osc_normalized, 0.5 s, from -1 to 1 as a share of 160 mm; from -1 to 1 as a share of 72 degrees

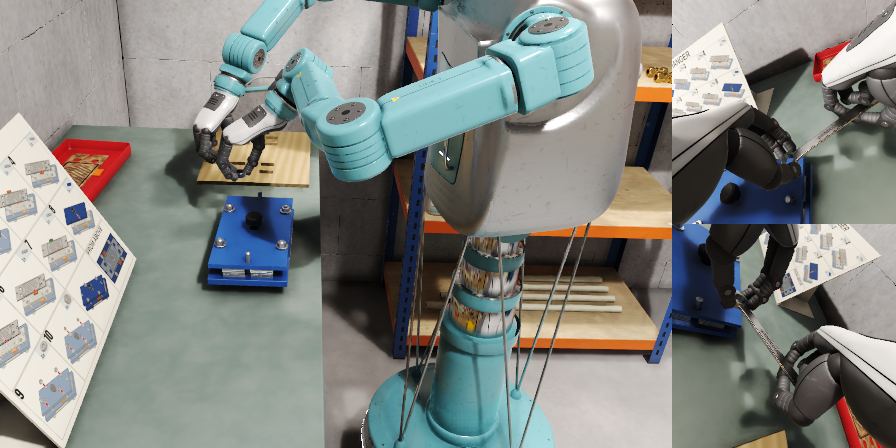R 565 -106 80, -1 -1 -100, 69 72 -1, 0, tips 18 41 106, 21 51 108, 7 45 62. L 513 -5 108, 10 -18 -98, -90 -43 -1, 14, tips 15 -33 124, 24 -62 125, 6 -62 125. Base. Camera 472 1142 635, -11 -87 -49, -99 10 5

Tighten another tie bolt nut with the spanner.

[0.152, -0.004, 0.002, 0.000, 0.002, 0.272, 1.00, 0.000, 0.000, 0.000, 0.000, 0.000, 0.000, 0.000, 0.000, 0.000, -0.045, -0.155, -0.001, 0.000, 0.004, 0.275, 1.00, 0.000, 0.027, 0.007, 0.004, -0.012, 0.004, 0.002, -0.011, 0.001, 0.000, 0.000, 0.000]
